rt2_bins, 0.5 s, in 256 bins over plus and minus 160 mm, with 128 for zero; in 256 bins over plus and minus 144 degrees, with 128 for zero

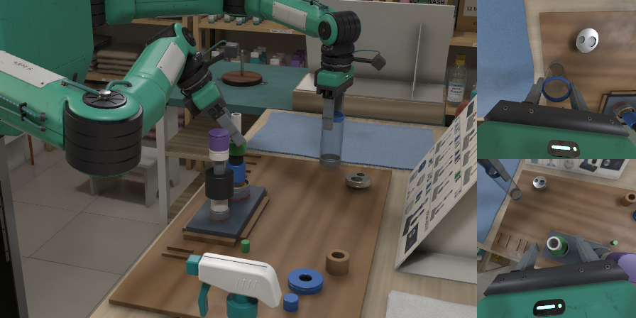R 509 46 173, 52 25 -82, 44 -90 0, 74. L 667 286 133, 0 0 -100, -20 -98 0, 49. Base. Camera 860 -1105 619, -26 88 -39, 96 29 1

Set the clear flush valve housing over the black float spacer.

0 162 85 169 125 134 128 84 89 69 202 128 128 128 163 128 128 128
